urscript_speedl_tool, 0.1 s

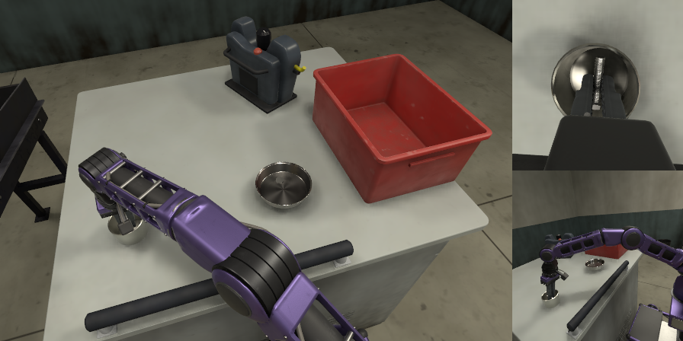R -338 673 435, -18 97 15, 91 11 39, 9. Camera 713, -3 75 67, 100 4 0

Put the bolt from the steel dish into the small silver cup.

speedl(in_tool([-0.006, 0.002, 0.027, 0.00, 0.00, 0.00]), a=5)
rq_move(255)
